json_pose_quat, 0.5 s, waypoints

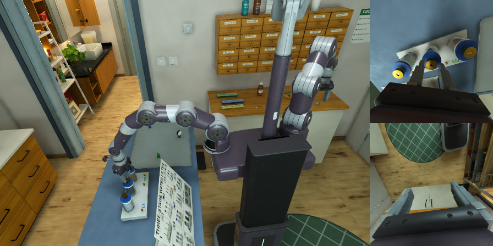R 298 -420 427, 0 0 -100, 0 100 0, 94. L 115 707 174, 0 0 -100, 87 -49 0, 35. Base. Camera -720 404 1111, 81 -5 -59, -10 -99 -6
{"right": {"position": [0.298, -0.420, 0.427], "rotation": [0.000, 0.000, -1.000, 0.000], "gripper": 0.094}, "left": {"position": [0.115, 0.707, 0.174], "rotation": [0.001, -0.862, -0.507, 0.001], "gripper": 0.035}, "base": [0.000, 0.000, 0.000]}

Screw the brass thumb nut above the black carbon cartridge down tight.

{"right": {"rotation": [0.001, 0.000, -1.000, 0.001]}, "left": {"position": [0.115, 0.708, 0.151]}}
